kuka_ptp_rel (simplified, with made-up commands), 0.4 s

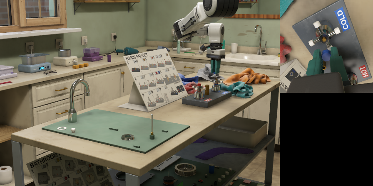R joints 52 69 78 56 -67 -88 20, 396 -605 152, -1 1 -100, -81 59 1, 17. Torso joints 585. Base. Camera 191 1589 529, 27 -94 -23, -96 -28 0

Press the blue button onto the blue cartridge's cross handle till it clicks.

PTP_REL {A1 4.03, A2 -0.40, A3 -0.82, A4 -6.29, A5 0.53, A6 2.21, A7 3.56}
GRIP(8.5)
